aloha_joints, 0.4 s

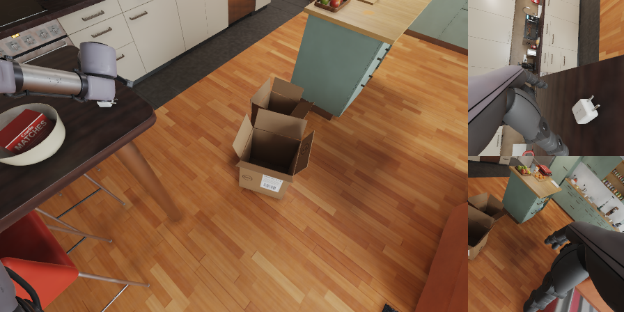R joints 83 30 65 -158 114 167, 619 -401 334, 0 0 -100, 100 0 0, 96, tips 15 -12 123, 26 105 124, 5 106 125, -16 106 122, -40 102 103. L joints -42 123 92 51 -59 74, 495 708 92, -33 56 -76, -79 -60 -10, 71, tips 15 12 123, 26 -105 125, 5 -43 74, -11 -40 66, -27 -37 60. Torso joints 661. Base. Camera 220 34 550, 47 26 -84, 49 -87 0
[-0.729, 2.153, 1.604, 0.886, -1.034, 1.290, 0.74, 0.015, 0.012, 0.123, 0.026, -0.105, 0.125, 0.005, -0.043, 0.074, -0.011, -0.040, 0.066, -0.027, -0.037, 0.060, 1.456, 0.531, 1.141, -2.749, 1.994, 2.908, 1.00, 0.015, -0.012, 0.123, 0.026, 0.105, 0.124, 0.005, 0.106, 0.125, -0.016, 0.106, 0.122, -0.040, 0.102, 0.103, 0.661, 0.000, 0.000, 0.000]

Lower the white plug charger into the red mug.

[-0.753, 2.157, 1.600, 0.875, -1.023, 1.316, 0.74, 0.015, 0.012, 0.124, 0.026, -0.105, 0.125, 0.005, -0.043, 0.075, -0.011, -0.040, 0.066, -0.027, -0.038, 0.060, 1.456, 0.531, 1.141, -2.749, 1.994, 2.908, 1.00, 0.015, -0.012, 0.123, 0.026, 0.105, 0.124, 0.005, 0.106, 0.125, -0.016, 0.106, 0.122, -0.040, 0.102, 0.103, 0.661, 0.000, 0.000, 0.000]
